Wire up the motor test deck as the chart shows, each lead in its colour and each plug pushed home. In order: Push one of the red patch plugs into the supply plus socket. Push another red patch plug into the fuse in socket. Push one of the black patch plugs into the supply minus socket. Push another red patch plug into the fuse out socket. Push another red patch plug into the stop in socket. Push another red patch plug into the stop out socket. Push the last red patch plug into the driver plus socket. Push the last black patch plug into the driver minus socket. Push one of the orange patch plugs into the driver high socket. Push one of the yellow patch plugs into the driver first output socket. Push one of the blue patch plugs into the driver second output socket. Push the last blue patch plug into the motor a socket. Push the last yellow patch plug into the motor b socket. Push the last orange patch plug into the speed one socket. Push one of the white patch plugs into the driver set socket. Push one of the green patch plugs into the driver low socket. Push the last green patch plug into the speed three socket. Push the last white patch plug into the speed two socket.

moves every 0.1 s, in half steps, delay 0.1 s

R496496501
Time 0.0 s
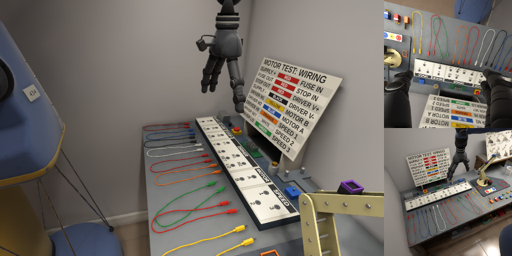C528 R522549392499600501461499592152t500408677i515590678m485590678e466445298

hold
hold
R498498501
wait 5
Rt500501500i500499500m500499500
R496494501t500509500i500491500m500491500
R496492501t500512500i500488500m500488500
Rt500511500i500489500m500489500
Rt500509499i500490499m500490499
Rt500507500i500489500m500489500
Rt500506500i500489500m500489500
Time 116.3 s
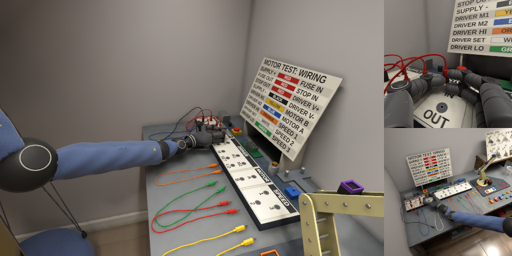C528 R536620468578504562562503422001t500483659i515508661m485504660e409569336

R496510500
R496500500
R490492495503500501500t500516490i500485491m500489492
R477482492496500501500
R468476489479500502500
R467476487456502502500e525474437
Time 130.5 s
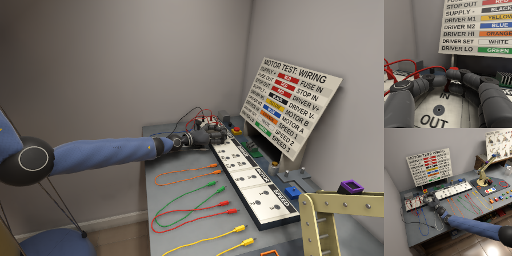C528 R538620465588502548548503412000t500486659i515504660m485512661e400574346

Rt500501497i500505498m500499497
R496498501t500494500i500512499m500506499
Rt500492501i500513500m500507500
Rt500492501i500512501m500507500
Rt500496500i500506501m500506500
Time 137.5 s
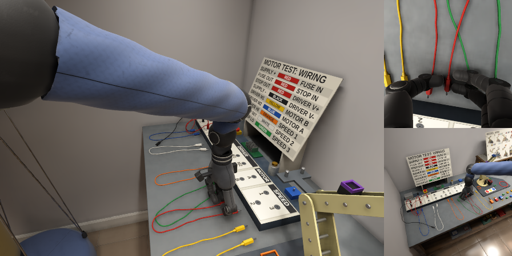C528 R523635365504600495469506595016t500480659i515519660m485518660e454502296

Rt500503500i500495500m500495500
Rt500503500m500495500
Rt500498500i500496501m500501500
Ri500496501m500501500
Ri500495500
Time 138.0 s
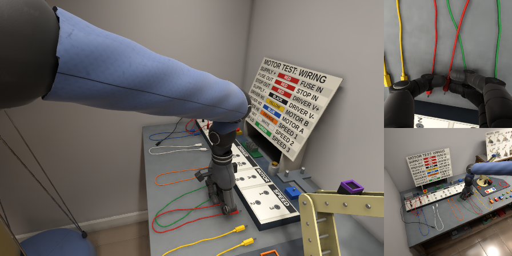C528 R523635365504600495469506595005t500485659i515512660m485513661e454502295

Ri500495500
Ri500495500
Ri500495500
Ri500495500
Rt500504499i500499499m500498499
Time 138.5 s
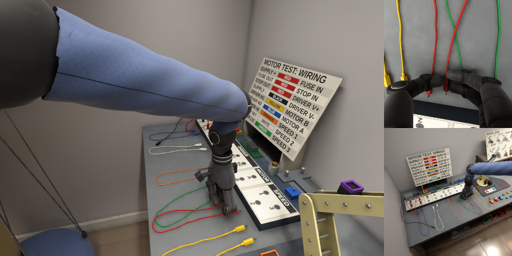C528 R523635365504600495469506595006t500482659i515507660m485513660e454502296

Rt500505498i500499498m500497498
Ri500499498
Rm500497499
hold
hold
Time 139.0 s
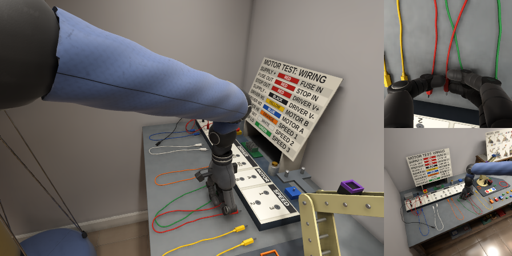C528 R524635365504600495469506595004t500483658i515507660m485513660e454502295

R496490500
R496480500
R489450504504500499500
R479418512510500498500t500503499e495464455
R468394517524502495500
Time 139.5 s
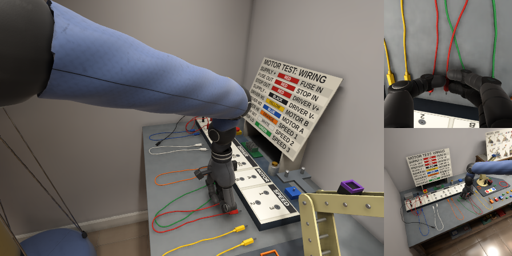C528 R523631365505600496469506595002t500484658i515507660m485512660e454500293

R461386521536504495500i500497499m500497499
R457380523544504496500t500504499
R458378529545506500500t500504498i500496498m500496498
R457378532544508502500t500505498i500495498
R456378536541510506500t500505497m500495498e451464423
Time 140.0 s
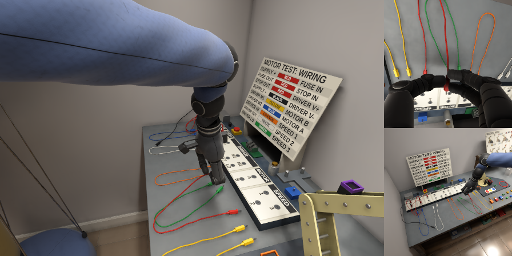C528 R515605370509598520471483594002t500485658i515507660m485512660e444490266

R455380539538510509500t500506497i500494497e458464435
R456380541538510511500e461468444
R456382543538512515500t500507496i500493496m500494497
R457382544539512517500
R459386548537514518500t500508496m500493497
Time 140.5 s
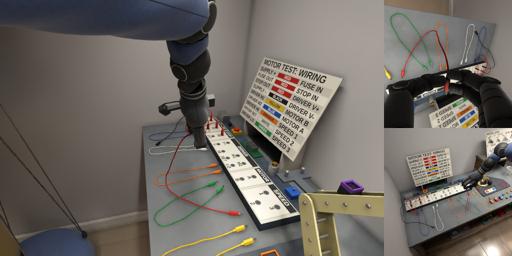C528 R503571381506585553484448584002t500485659i515507661m485511660e433481249

R457384551536516521500
R458388557535516525500t500509495i500492495m500492496
R461392565537518529500e483492483
R464400574539522534500t500510494i500491495m500491495
R468406583541526540500
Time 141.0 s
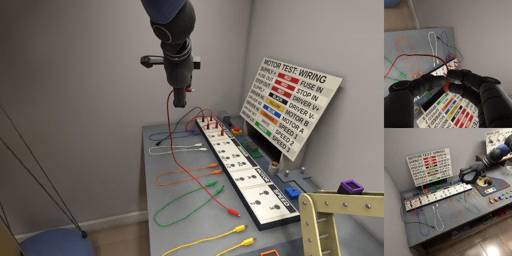C528 R493545393501568573505427568001t500485659i515507661m485511661e427477242

R476428588541528544500t500511494i500490494
R483448594540530547500
R496482596538534548500t500512493i500489494m500490494
R508512593536536548500
R521544593534538549500t500513492i500488493m500489494e505594545
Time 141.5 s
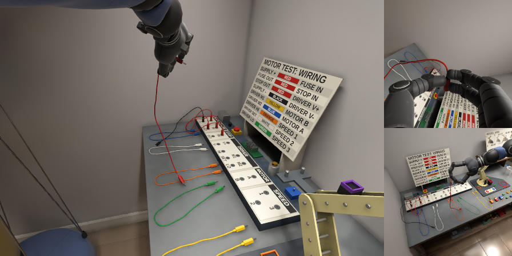C528 R487526417502540592553422533001t500485659i515507661m485511661e427487245

R532568588531538548500e502606555
R540590581529538542500e496616562
R541602572525538537500t500515491i500487492m500488493e487620565
R541608561524538534500e479618568
R543610556522536530500
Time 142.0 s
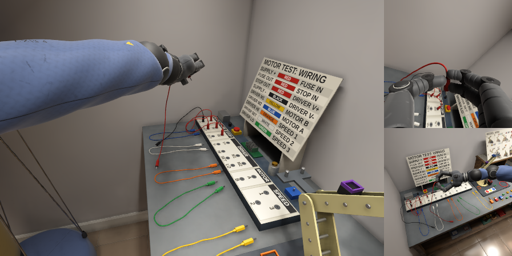C528 R495541437518522596583445497001t500485659i515506661m485511661e427513260

R545612549520536524500t500516490i500486491m500486492
R544616547519536523500
R544618541519538521500e457610587
R543618539521538520500t500517489i500485490m500485491e454606593
R543620535520540518500e446608604
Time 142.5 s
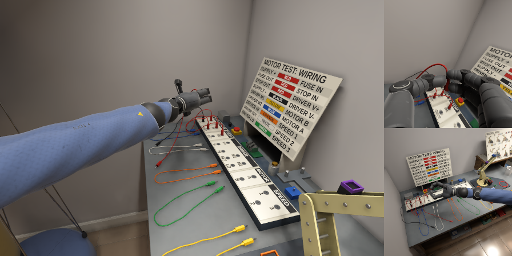C528 R509572452544512589588473461001t500486659i515506661m485511661e419542280

R543624533521542515500e440606617
R541612529521544511500e444592622
R534608528520546507500e448582632
R525594520515538505500
R516578513508524503500
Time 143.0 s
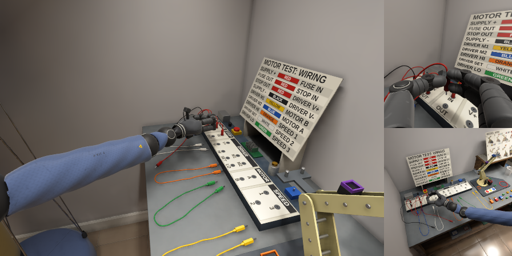C528 R520599459568505574574492433001t500486659i515506661m485511661e406565308

R510550505503512501500
R503524501
Rt500516490i500486491m500486492
R498498501t500513492i500489493m500489494
R496498501500502500500
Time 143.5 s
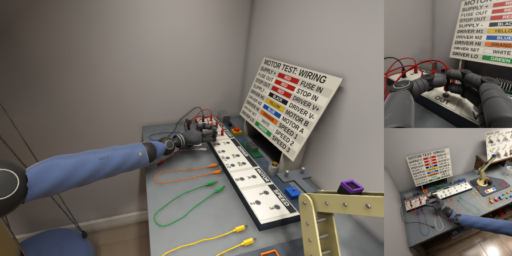C528 R524614460577502563563497423001t500486659i515506661m485511661e401571321

R504500505501502502500
R513506510504500505500
R515508511506500504500
R505510507503500503500
R499508503
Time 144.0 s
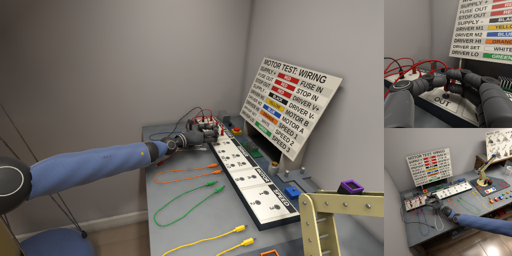C528 R526615462578502563563501422001t500486659i515506661m485511661e401572324

R497508499
R496506501
hold
Rt500514491i500487492m500487493
Rt500516490i500486491m500486492
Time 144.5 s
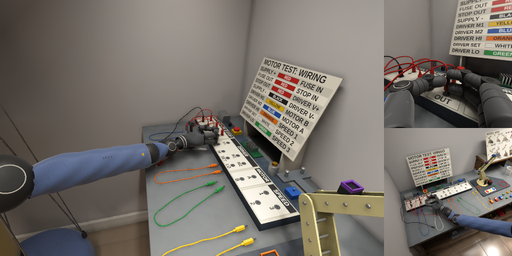C528 R526617462578503563563501422001t500486659i515506661m485511661e401572326

Rt500517489i500485490m500485491
R496504500
R496510500
R496514500
R496516501
R496518501
R496522500
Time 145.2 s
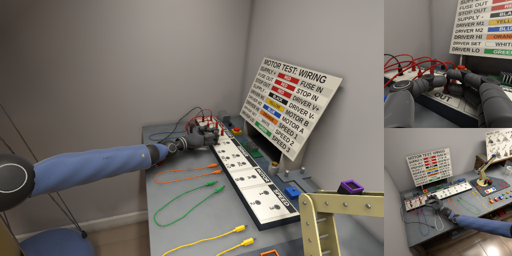C528 R526619462578502563563501422001t500486659i515506661m485511661e400573327

R496526500
R497524499
R496526500
hold
hold
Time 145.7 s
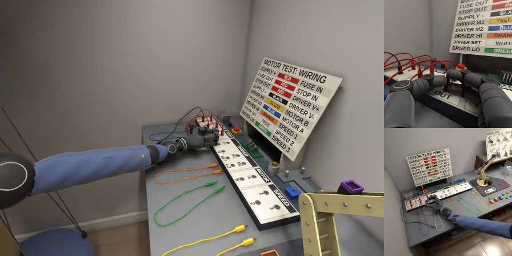C528 R526620462578502563563501422001t500486659i515506661m485511661e400573328

R496514500e502500499
R496502500500500500500e502498495
R496500500t500512492i500491493m500490493e499500498
R496498500t500502497i500503497m500500497e498502501
Rt500494500i500512499m500507499e499500503
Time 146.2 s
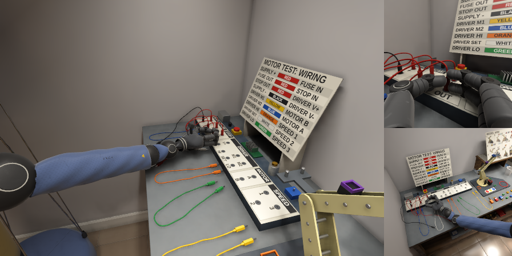C528 R526620462578503563563501422001t500486659i515507661m485511661e401572327

R496494500t500493501i500513500m500508500
R490484495t500493501i500511500m500508500
R483474489t500497500i500504500
R474464482t500499500i500502500
R468456478
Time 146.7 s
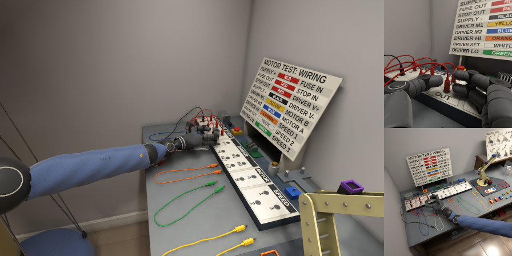C528 R525618461578503563563501422018t500479659i515519660m485520660e400572324

R466454479e492496452
R469458480m500500501e493494455
R478472487e496496474
Rm500499500e499498492
hold
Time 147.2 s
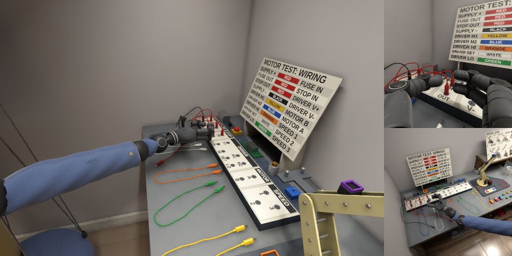C528 R518608455578503562562501422019t500479659i515520660m485521660e397572312

hold
R493484498497510503500
R487472494490520508500
R477470492483534517500
R473476485476546526500e468528551
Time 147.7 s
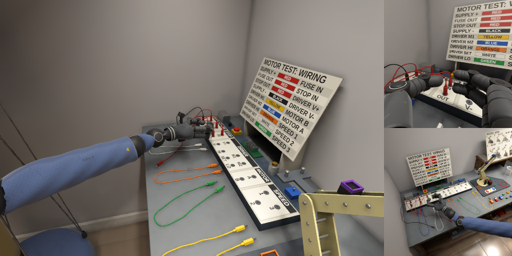C528 R517605454583509555555499417019t500479659i515520660m485520660e395573313

R460480479472550534500e467530571
R449484473473548541500e470528584
R434492461474542549500e477522586
R424498452476536554500e493512578
R415506447479522557500e510500554
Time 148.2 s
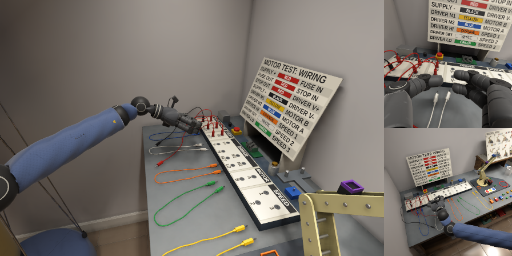C528 R505603445587547515522491403019t500479659i515520660m485520660e387579327

R414512450481512557500e534488528
R413518448483498556500e564468484
R413524448482484558500e553470449
R417528446481474561500e497498458
R426528452481464557500e443524496
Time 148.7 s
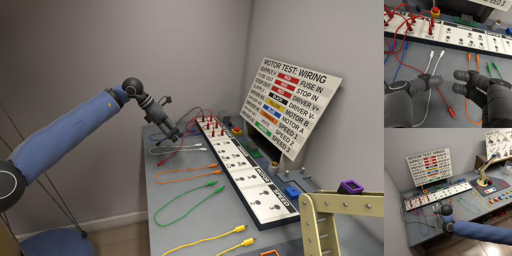C528 R482609431555584505530486406019t500479659i515520660m485520660e393577327

R435526459482456552500
R445528470481450546500
R459528477482448541500
R471528481479446536500
R479528485483454528500
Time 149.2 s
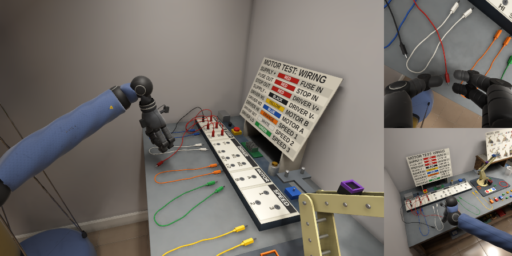C528 R467617422515599504571492430019t500479659i515520660m485520660e380582329

R486526491488468520500
R490518495494480511500
R495506498
R496500501498498501500
hold
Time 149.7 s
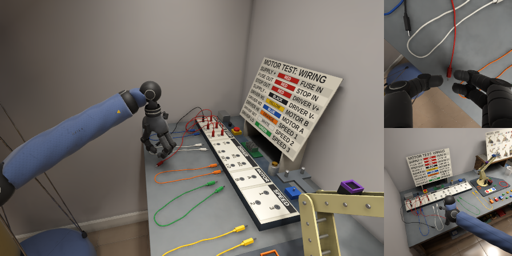C528 R465622419503600498585497448019t500479659i515520660m485520660e380583333

hold
R505510502500506500500
R510524505500512500500
R509536507500514500500
R507538506499510498500
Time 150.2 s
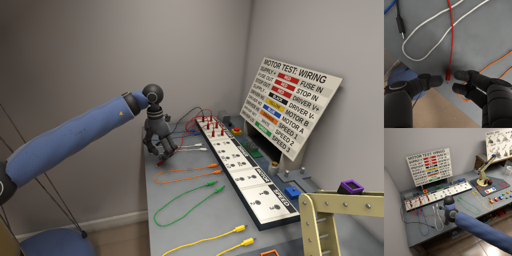C528 R466626420502600497582497443019t500479659i515520660m485520660e380583335

R503536503499506498500
R500528500
R496522501
R496518501
hold
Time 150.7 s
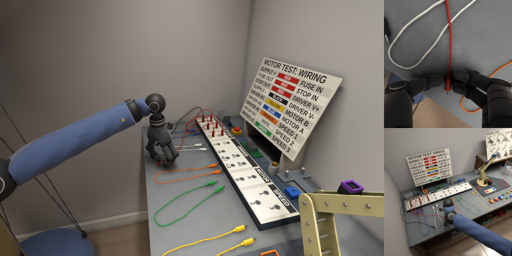C528 R467634420502600497580497440019t500479659i515520660m485520660e376584340

R500502500
Rt500503500i500496500m500496500
Rt500504500i500495500m500495500
hold
R498500501t500503501i500495500m500495500
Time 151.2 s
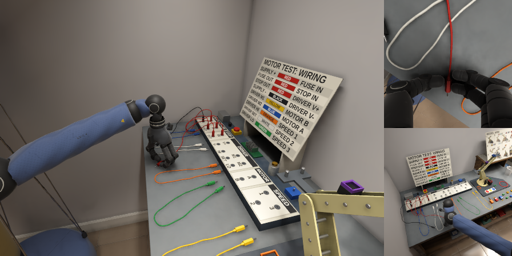C528 R467635421502600497580497440014t500481658i515518660m485517660e375584341

Rt500502501i500495500m500495500
Rt500502501m500499500
Rt500497501i500495500m500501500
Ri500495500
Ri500495500
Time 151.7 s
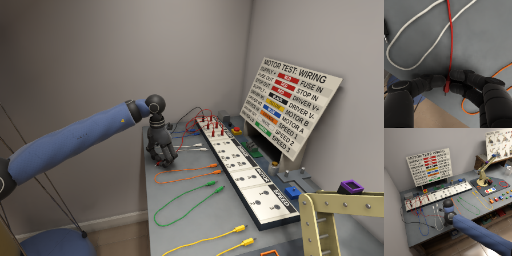C528 R467635421502600497580497440007t500483658i515511660m485514660e375584341

Ri500495500
Ri500495500
Ri500495500
Rt500501501i500499500m500499500
Rt500503500i500499499m500497499
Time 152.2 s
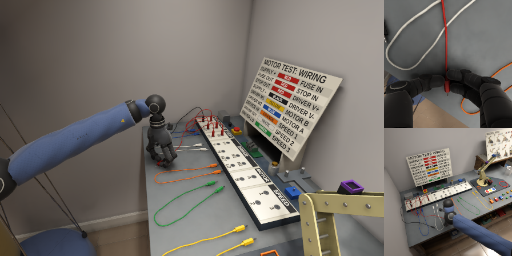C528 R467635421502600497580496440006t500482658i515506660m485515660e375584340

Rt500504499
Ri500498499
Rm500497499
hold
hold
R497492499
